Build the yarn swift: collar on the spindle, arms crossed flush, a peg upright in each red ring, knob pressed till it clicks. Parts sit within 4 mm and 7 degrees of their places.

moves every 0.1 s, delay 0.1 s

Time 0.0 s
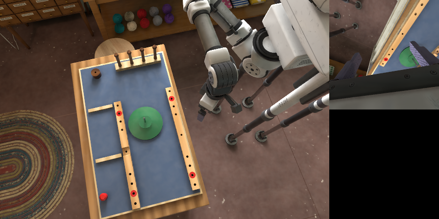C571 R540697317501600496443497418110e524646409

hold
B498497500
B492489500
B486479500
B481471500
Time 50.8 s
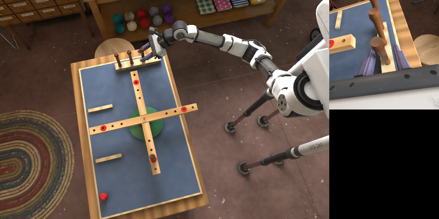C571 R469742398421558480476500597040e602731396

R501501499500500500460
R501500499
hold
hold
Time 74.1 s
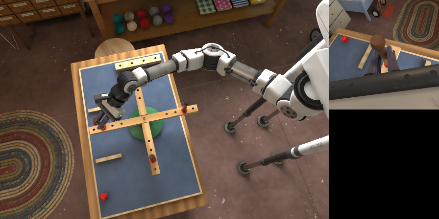C571 R431724305441557443430500572014e547705375

R499506500501500497500
R498506500501500496500
R498507500501500496500
R498506500501500496500
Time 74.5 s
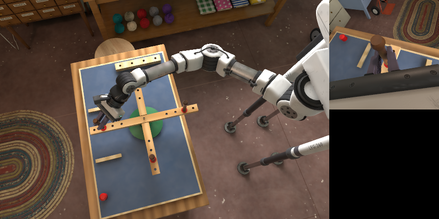C571 R430727305443560443430502572014e546705374

R498506500501500497500
R499506499501500498500
R500507500
R500507500
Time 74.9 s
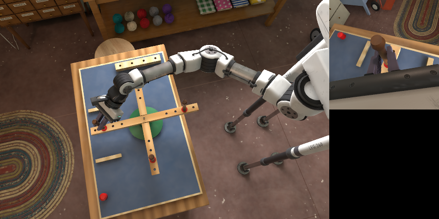C571 R430729305446563444430504572014e545704372

R500508500500500499500
R500508500
R500508500
R500507500
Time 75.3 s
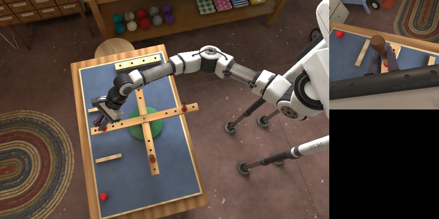C571 R430732305446564444431504572014e545705372

R500507500
R500507500
hold
hold
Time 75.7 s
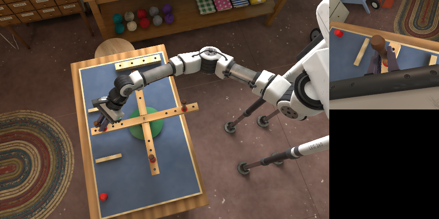C571 R430734305446563444431504572014e545706372

R500498499500500502500
R501492499499500505500
R502489499498500506500
R502489499498500506500
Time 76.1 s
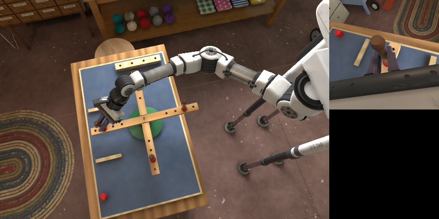C571 R430732305445562444431503572014e546707373

R502492499499500504500
R501496499499500502526
R500498500
hold
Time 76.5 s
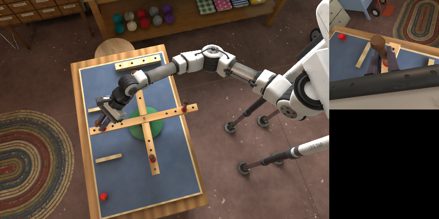C571 R431729305441557443431500572014e548708375

hold
hold
hold
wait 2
R508495506501503500500
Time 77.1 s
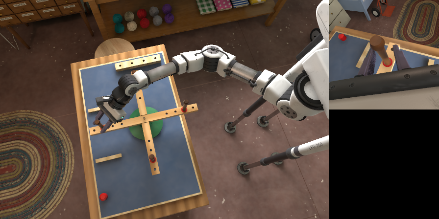C571 R431729305441557443431500572040e548708375

R518489511501507500500e515496519
R527480512500512499500e521490526
R530475507500515498506e520486524
R526473493500517498500
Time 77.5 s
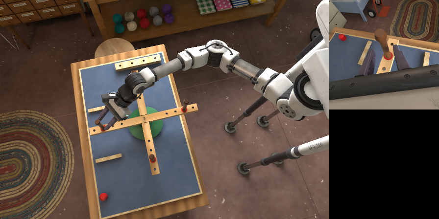C571 R437725308436558449438500578040e553706381

R519474476500518499500
R511479460500517499500
R504483452500517498500
R499490447500517498500
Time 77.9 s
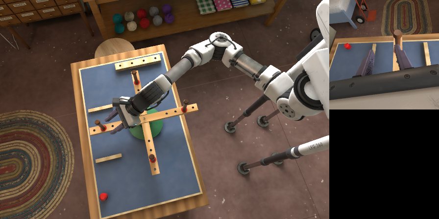C571 R446714300427559466458500591046e552698382

R497494446500517499500
R496501445500517499500
R496505446500518499500
R498511447500519498500
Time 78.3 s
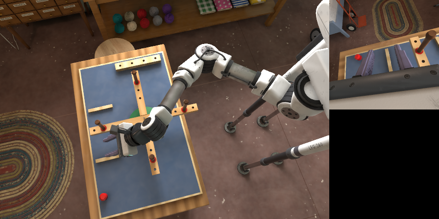C571 R445712278422561484481501598046e537694363

R499516449500519498500
R499522451500518499500
R498528454501517499500
R495536458501514499500e494504435
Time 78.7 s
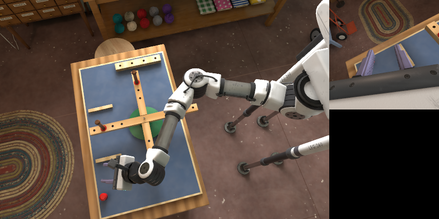C571 R444718257422563505508501600046e527693336

R492540462500512499500e499501440
R487540471500508499500e503504451
R485538478500505500500e505509458
R486531487
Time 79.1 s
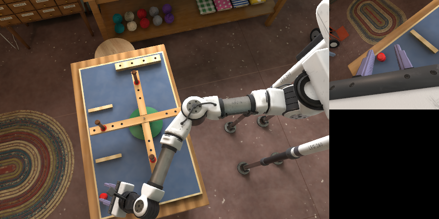C571 R441733241426564520525500597046e526694310

R489522492
Re501500494
R498504499
R500500500
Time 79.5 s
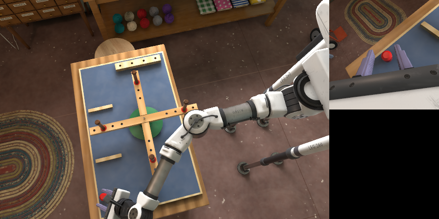C571 R436743237426564521528500596046e528697301

hold
R499501501
R498509500500500499500
R497518501
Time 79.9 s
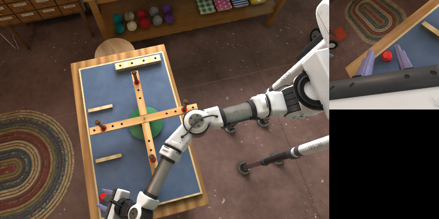C571 R436743237426564521527500596046e528697301

R496524501
R496525502
R496520501
R498513501e501501497
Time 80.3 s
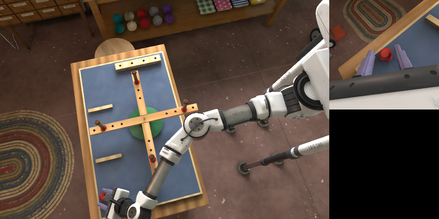C571 R435751238426564521527500596046e529701299

R499506500e500500497
Re500499499
hold
R500500500
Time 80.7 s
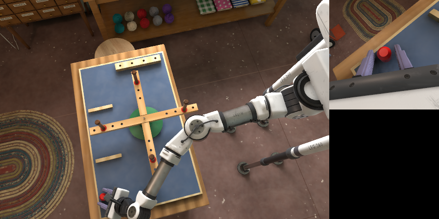C571 R434755238426564521527500596046e529702298

R500500500500500499460
R500500500500500499460
R500500500500500500460
hold
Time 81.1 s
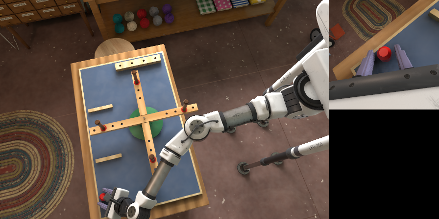C571 R434755238427565521527500596046e529701298

R500500500500500500464
hold
R500499501
R500490502
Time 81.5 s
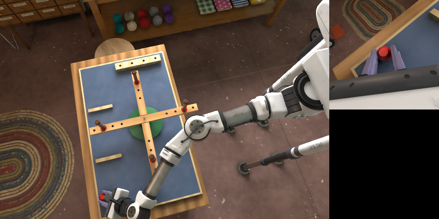C571 R434755238427565521527500596029e529701298

R501480505500499500500
R504469514500498500500
R507464525500496500500
R510465535500494500500
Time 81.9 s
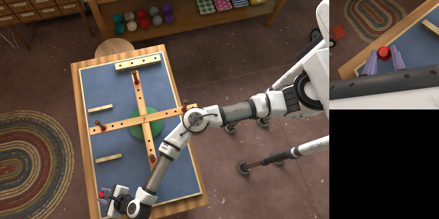C571 R435746242426565520525500597029e527698304

R511469540500492500500
R513473543500491500500
R514477545500489499500
R515481546500487499500
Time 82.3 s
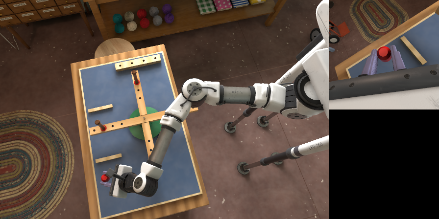C571 R440733258424564511514500599029e526691329

R516484547500486500500
R519488546500485500500
R521491546500483500500
R523494545500482499500
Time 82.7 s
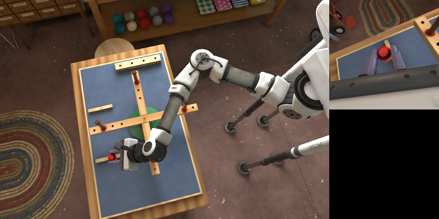C571 R447727277424564495493500600029e534688356

R526498545500482499500e541496560
R528502543500482500500e546497556
R530505542500482500500e548498551
R532507541499483499500e550497545
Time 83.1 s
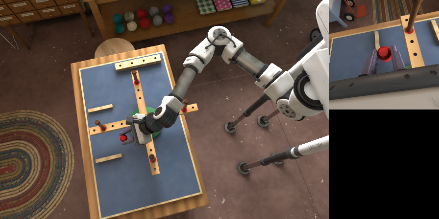C571 R458726295427564476468499595029e550687381

R533508540500485499500
R530508537500487500500
R525507533500489500500
R518505525500492499500
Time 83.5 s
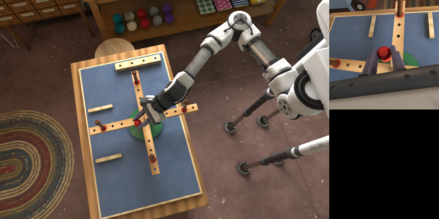C571 R471729311434564462450499586029e571685397

R512503517500495499500
R506502508500497500500
hold
hold
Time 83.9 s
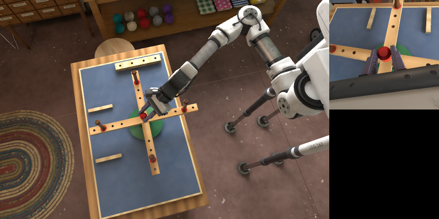C571 R476730317437564457444500583029e580683402

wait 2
R500501501
R500503501
R500505500
R500506500
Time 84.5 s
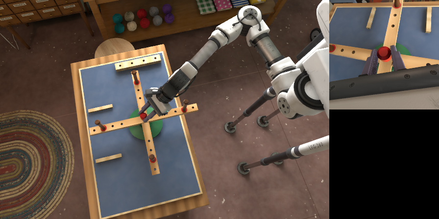C571 R476731317437565457444500583029e580684402

R500506500
R500506500
R500506500
R500506500
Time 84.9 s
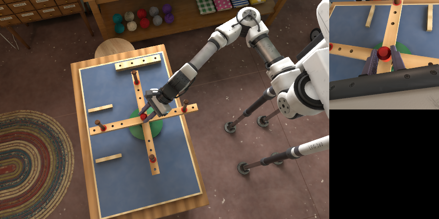C571 R476734317437564457444500583029e580685402

R500506500
R500506500
R500506500
R500506500
